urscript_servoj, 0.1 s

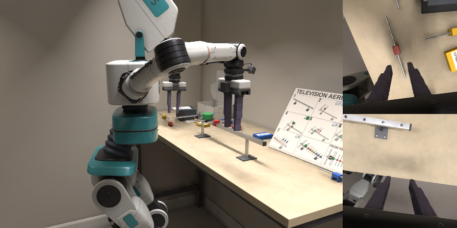R joints 136 60 -123 111 -67 90 25, 400 -300 180, 0 0 -100, 35 -94 -1, 46. L joints 111 104 -97 139 100 -104 139, 234 382 100, -5 -2 -100, 98 21 -5, 38. Torso joints 310. Base. Camera 122 -1351 452, 6 98 -21, 100 -6 -1
servoj([2.3811, 1.0401, -2.1540, 1.9441, -1.1611, 1.5683, 0.4283]) # right
rq_move(164) # right
servoj([1.9363, 1.8095, -1.6994, 2.4320, 1.7385, -1.8085, 2.4317]) # left
rq_move(180) # left
set_torso([0.310])
set_base([0.000, 0.000, 0.0000])

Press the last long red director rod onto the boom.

servoj([2.3782, 1.0398, -2.1561, 1.9454, -1.1650, 1.5650, 0.4289]) # right
servoj([1.9347, 1.9353, -1.7746, 2.4254, 1.6322, -1.7947, 2.4074]) # left
set_torso([0.311])
